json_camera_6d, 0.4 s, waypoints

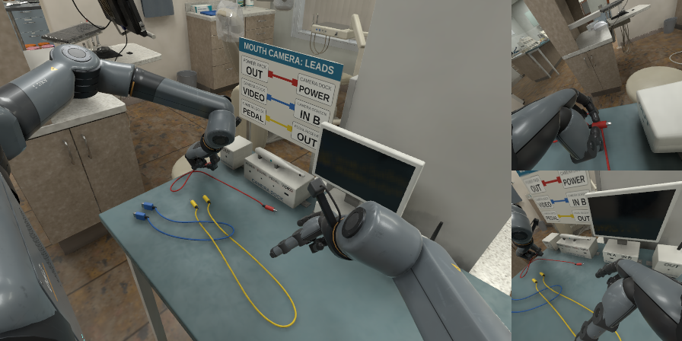R 71 131 568, -67 44 59, 57 -21 80, 71, tips 17 -13 122, 29 105 124, 6 44 75, -13 40 67. L -157 -9 949, 11 68 72, 91 22 -34, 0, tips 17 -36 106, 25 -57 108, 6 -45 64, -14 -43 56. Base. Camera 586, 3 -81 -59
{"right": {"position": [0.071, 0.131, 0.568], "rotation": [-0.476, -0.873, 0.106, 0.566, -0.212, 0.797], "gripper": 0.071, "thumb": [0.017, -0.013, 0.122], "index": [0.029, 0.105, 0.124], "middle": [0.006, 0.044, 0.075], "ring": [-0.013, 0.040, 0.067]}, "left": {"position": [-0.157, -0.009, 0.949], "rotation": [0.389, -0.697, 0.602, 0.915, 0.216, -0.341], "gripper": 0.000, "thumb": [0.017, -0.036, 0.106], "index": [0.025, -0.057, 0.108], "middle": [0.006, -0.045, 0.064], "ring": [-0.014, -0.043, 0.056]}, "base": [0.000, 0.000, 0.000]}

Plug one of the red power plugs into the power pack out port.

{"right": {"position": [0.072, 0.131, 0.568], "rotation": [-0.476, -0.873, 0.106, 0.566, -0.212, 0.797], "gripper": 0.071, "thumb": [0.017, -0.013, 0.122], "index": [0.029, 0.105, 0.123], "middle": [0.006, 0.043, 0.076], "ring": [-0.013, 0.040, 0.067]}, "left": {"position": [-0.124, -0.026, 0.973], "rotation": [0.401, -0.693, 0.599, 0.909, 0.223, -0.351], "gripper": 0.000, "thumb": [0.020, -0.048, 0.101], "index": [0.024, -0.044, 0.099], "middle": [0.006, -0.045, 0.065], "ring": [-0.014, -0.043, 0.056]}, "base": [0.000, 0.000, 0.000]}
